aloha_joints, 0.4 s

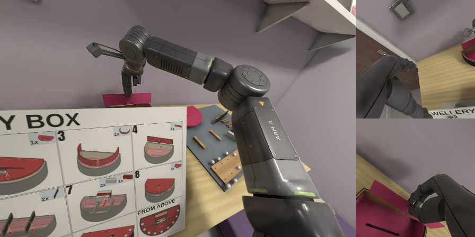R joints 136 34 -105 78 82 -74 55, 697 -207 136, 0 -1 -100, 98 -18 0, 0, tips 15 40 124, 24 54 126, 7 54 125, -10 42 58, -22 41 52. L joints 151 17 -66 69 85 -115 52, 510 85 405, 0 0 -100, -100 0 0, 96, tips 15 12 123, 23 -106 124, 6 -106 125, -10 -40 67, -21 -39 60. Torso joints 95. Base. Head -38 22. Camera 232 -58 387, 57 -58 -59, -59 -78 20
[2.627, 0.300, -1.157, 1.202, 1.489, -2.012, 0.902, 1.00, 0.015, 0.012, 0.123, 0.023, -0.106, 0.124, 0.006, -0.106, 0.125, -0.010, -0.040, 0.067, -0.021, -0.039, 0.060, 2.378, 0.586, -1.840, 1.353, 1.435, -1.284, 0.966, 0.00, 0.015, 0.040, 0.124, 0.024, 0.054, 0.126, 0.007, 0.054, 0.125, -0.010, 0.042, 0.058, -0.022, 0.041, 0.052, 0.095, 0.000, 0.000, 0.000, -0.670, 0.387]

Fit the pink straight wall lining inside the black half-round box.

[2.627, 0.300, -1.157, 1.203, 1.489, -2.011, 0.902, 1.00, 0.015, 0.012, 0.123, 0.023, -0.106, 0.124, 0.005, -0.106, 0.125, -0.010, -0.040, 0.066, -0.021, -0.039, 0.060, 2.367, 0.567, -1.833, 1.336, 1.431, -1.278, 0.975, 0.00, 0.016, 0.048, 0.122, 0.023, 0.050, 0.124, 0.006, 0.050, 0.123, -0.010, 0.042, 0.057, -0.021, 0.041, 0.052, 0.095, 0.000, 0.000, 0.000, -0.670, 0.387]
